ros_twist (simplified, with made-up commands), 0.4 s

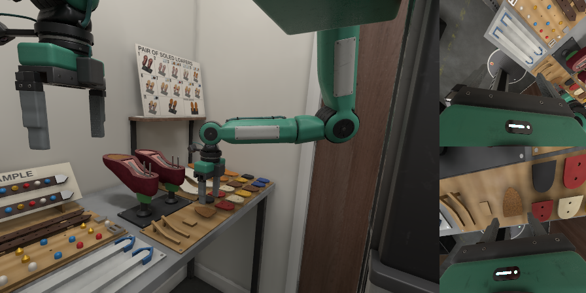R 352 -190 69, 0 0 -100, 3 -100 0, 64. L 340 193 301, 0 0 -100, 50 -86 0, 110. Base. Camera -37 343 353, 55 -82 -18, -83 -56 5

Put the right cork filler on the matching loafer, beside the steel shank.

right_twist: {linear: {x: -0.005, y: -0.001, z: -0.018}, angular: {x: 0.00, y: 0.00, z: 0.00}}
right_gripper: {position: 0.064}
left_twist: {linear: {x: 0.000, y: 0.000, z: 0.000}, angular: {x: 0.00, y: 0.00, z: 0.00}}
left_gripper: {position: 0.110}
cmd_vel: {linear: {x: 0.000, y: 0.000}, angular: {z: 0.000}}
